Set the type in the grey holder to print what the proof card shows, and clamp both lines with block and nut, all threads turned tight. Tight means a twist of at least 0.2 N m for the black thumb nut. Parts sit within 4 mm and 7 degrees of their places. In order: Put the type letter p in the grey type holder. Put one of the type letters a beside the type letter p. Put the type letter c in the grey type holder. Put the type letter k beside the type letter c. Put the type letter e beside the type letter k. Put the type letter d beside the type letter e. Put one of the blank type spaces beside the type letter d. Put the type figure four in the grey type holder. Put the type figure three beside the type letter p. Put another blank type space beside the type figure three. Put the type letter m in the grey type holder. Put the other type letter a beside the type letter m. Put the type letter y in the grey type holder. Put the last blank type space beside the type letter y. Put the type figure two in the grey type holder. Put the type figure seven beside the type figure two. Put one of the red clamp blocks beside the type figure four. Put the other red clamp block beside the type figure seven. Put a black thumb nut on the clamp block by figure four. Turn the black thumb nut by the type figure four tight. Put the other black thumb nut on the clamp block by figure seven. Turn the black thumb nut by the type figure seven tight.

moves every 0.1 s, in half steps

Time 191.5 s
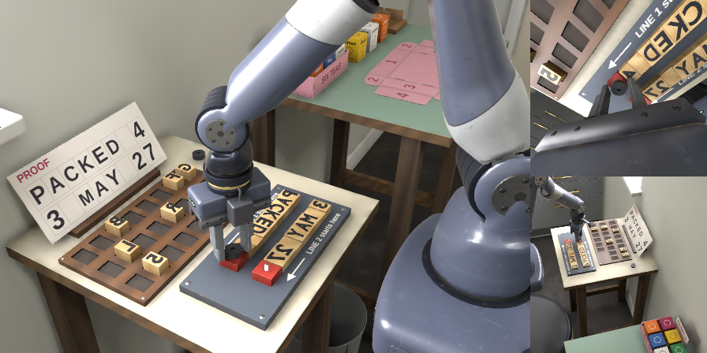C535 R486644400501600500583499556034e535517394

R500500500500390500500
R500500500500390500500
R502500500500390500500
R502498500500390500500
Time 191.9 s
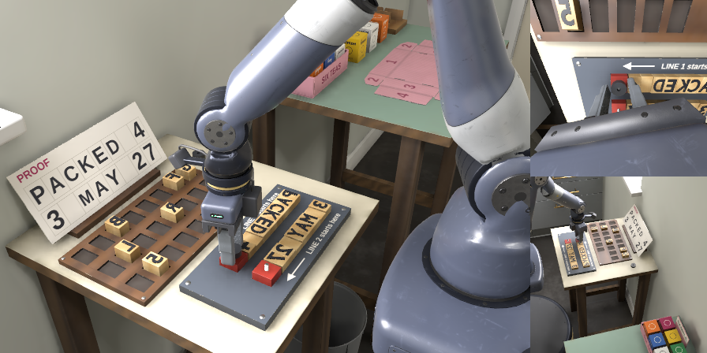C535 R486644400500600500513500599034e535517394

R502498500500392500500
R502500500500390500500
R502500500500388500500
R502498502500390500500
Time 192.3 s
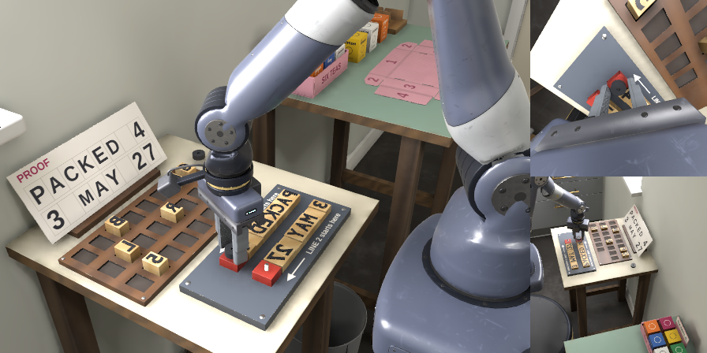C535 R486644400500600500444500583034e535517394

R502498502502390500500
R502500500502392500500
R502500498500390500500
R500498500500390498500
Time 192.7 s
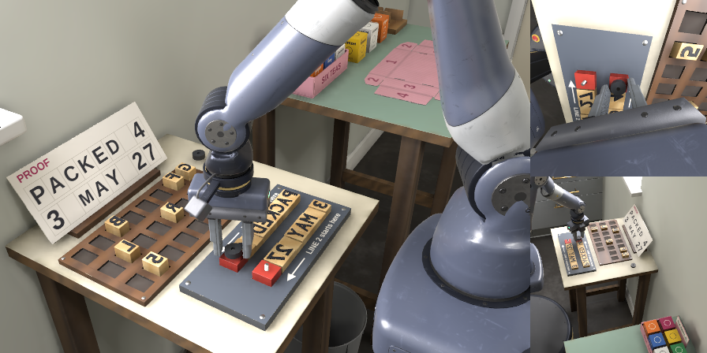C535 R486644400500600500400500503034e535517394

R500498502500390500500
R502500500500392500500
R502500500500400500481
R502498500500444500500
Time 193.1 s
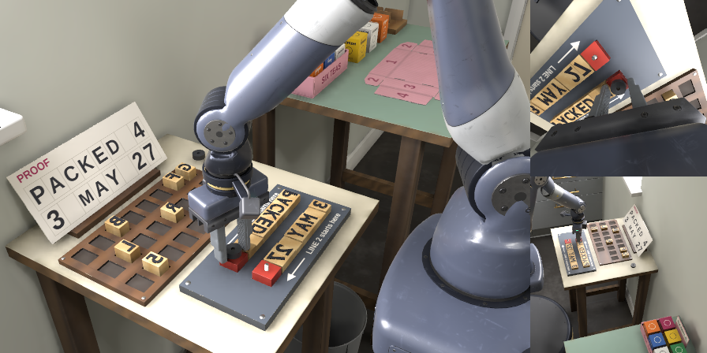C535 R486644400501600500429501430031e535517394

R502498502500496500500
R500498500500552502500
R500498500500592502500
R500498500500606500500
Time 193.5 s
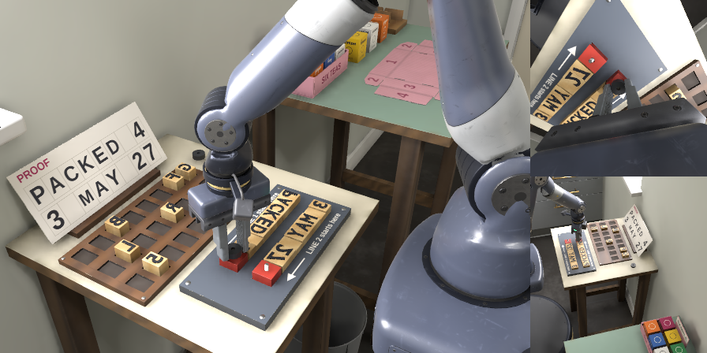C535 R486644400501600500411501454024e535517394

R500498500500608500500
R500498500500610500500
R500498500500610500500
R500498500500610502500
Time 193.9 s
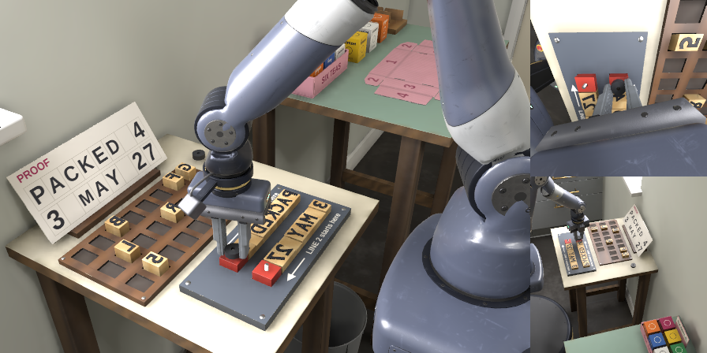C535 R486644400501600500406501535024e535517394

R500498500500610502500
R500498500500610502500
R500498500500612502500
R498498502500610502500
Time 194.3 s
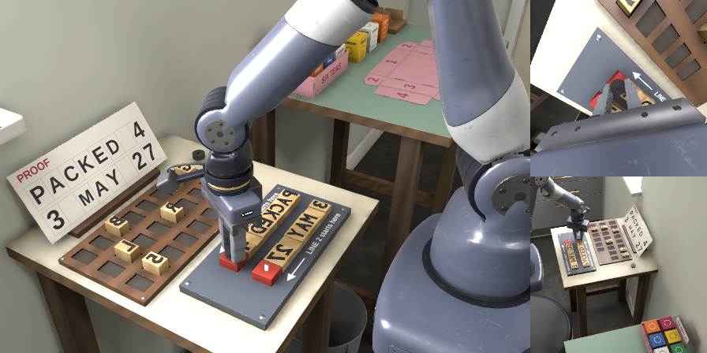C535 R486644400501600500463500593024e535517394

R498498502500610502500
R498498502500610502500
R498498502500610502500
R498498502502612502500
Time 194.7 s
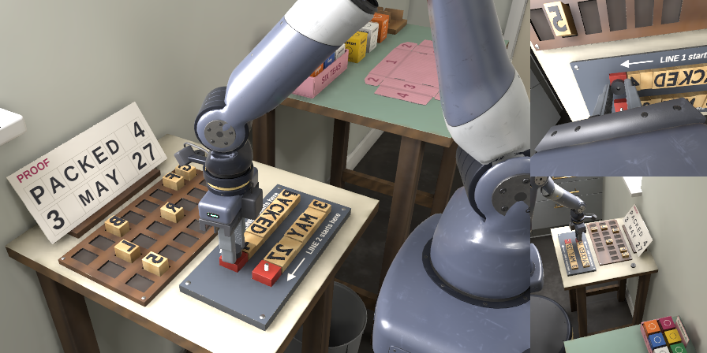C535 R486644400501600500545500589024e535517394

R500498502502610502500
R500498502500610502500
R500498502500610500500
R500498502500610500500
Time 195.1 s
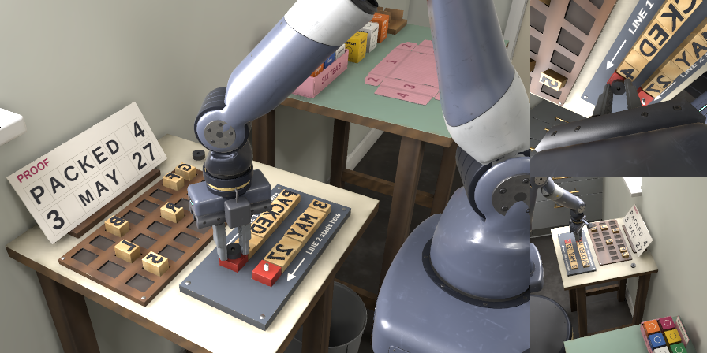C535 R486644400501600500596499527024e535517394

R500498502500610502500
R500498502500610502500
R500498502500610500500
R500498502500610500500
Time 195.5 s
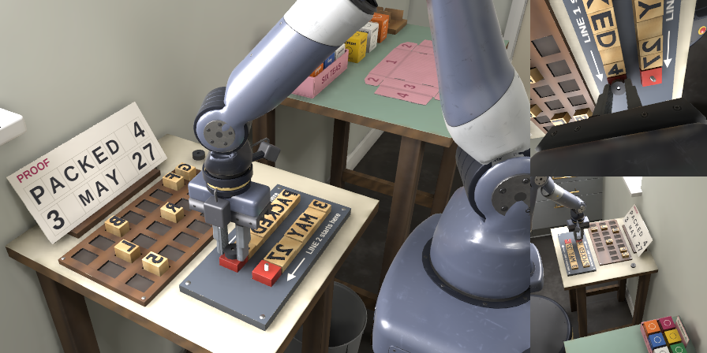C535 R486644400501600500589499455024e535517394

R502496502502610502500
R502496502502610500500
R502496502500602500500
R502496502500562500500
